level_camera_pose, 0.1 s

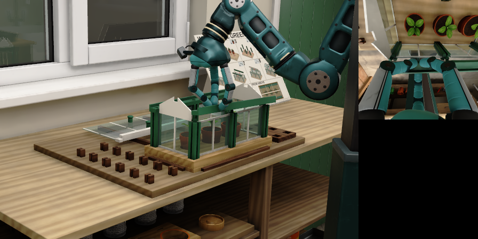R 90 309 1350, 9 99 -3, 95 -8 30, 17, tips 0 -11 149, 11 6 149, -24 14 153. Base. Camera 1380, 1 25 97, 100 -3 0
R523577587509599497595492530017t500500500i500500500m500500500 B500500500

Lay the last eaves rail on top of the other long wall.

R522578588509600502594491532000t500504498i491495494m521488490
